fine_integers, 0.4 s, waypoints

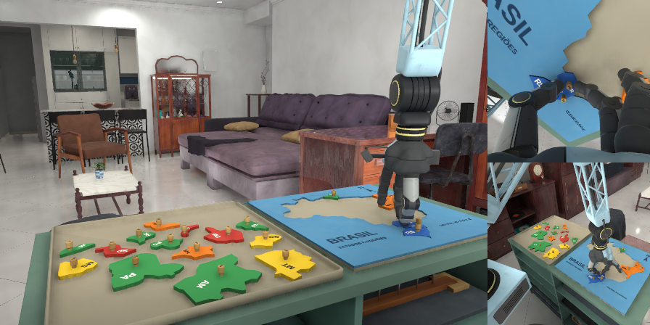R 486 -297 39, 4 -4 -100, 62 -78 6, 17, tips 0 -21 175, 30 96 175, 0 19 177, -30 101 174. Base. Camera 102 550 326, 73 -66 -19, -67 -74 -1
48582,-29713,3876,29157,10138,336,1664,0,-2084,17499,3034,9617,17495,0,1909,17750,-3034,10066,17387,0,0,0

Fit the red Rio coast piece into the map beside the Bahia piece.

48641,-29640,5404,29156,10135,337,2028,0,-2311,17601,3034,12091,15925,0,2073,17854,-3034,12027,16075,0,0,-6
